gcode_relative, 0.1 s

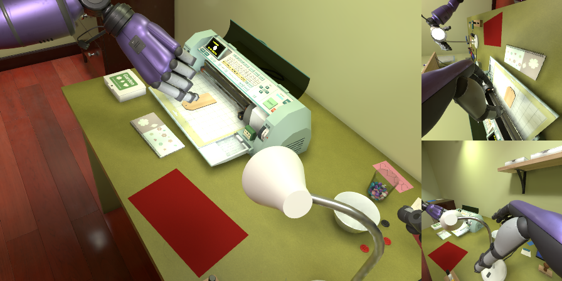R 770 -84 292, -5 73 -68, 90 33 29, 168, tips 26 -18 216, 37 182 218, 7 183 219, -22 184 213, -49 181 180. L 855 648 130, 75 1 -66, 10 99 13, 55, tips 28 -26 217, 26 -139 220, 11 -76 130, -17 -71 115, -37 -69 104. Camera 414 -118 755, 42 58 -70, 84 -53 7

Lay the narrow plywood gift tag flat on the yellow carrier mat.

T2 G91 G1 X-15.8 Y-0.2 Z10.2 A2.3 B0.1 C-1.5 S58.5
T2 M100 (index) -0.2 -1.3 0.5
